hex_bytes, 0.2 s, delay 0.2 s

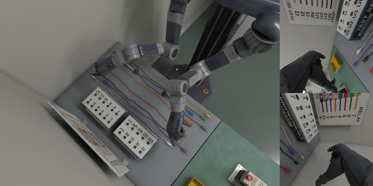R -252 873 463, -54 68 49, -67 0 -75, 72, tips 15 -12 123, 16 105 124, 6 44 74, -10 40 66, -21 39 60. L 154 872 101, 55 68 -49, 67 0 75, 72, tips 15 12 123, 16 -106 124, 6 -43 74, -10 -40 66, -22 -39 60. Base. Camera 1082, -4 94 34, 100 5 0

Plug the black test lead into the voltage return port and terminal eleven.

86380885B8008008004108008008008008008008008008008008008008008008008667F985C800800800410800800800800800800800800800800800800800800800800800800
